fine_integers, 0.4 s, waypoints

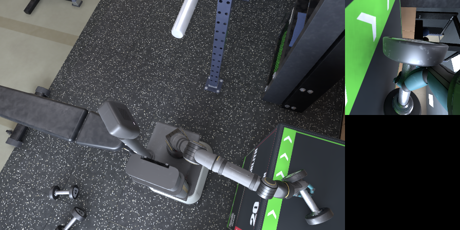R -31 -613 955, -28 -70 -65, 82 -53 22, 0, tips 20 32 102, 18 39 102, 4 46 102. Camera -210 -201 2013, 30 20 -93, 34 -94 -10
-3106,-61294,95477,21938,10575,-8267,0,2047,3207,10238,1762,3937,10234,436,4560,10226

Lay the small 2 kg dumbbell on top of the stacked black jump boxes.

-3125,-61040,94641,21976,10611,-8282,0,1786,5906,8798,1586,2627,9504,422,4213,10030
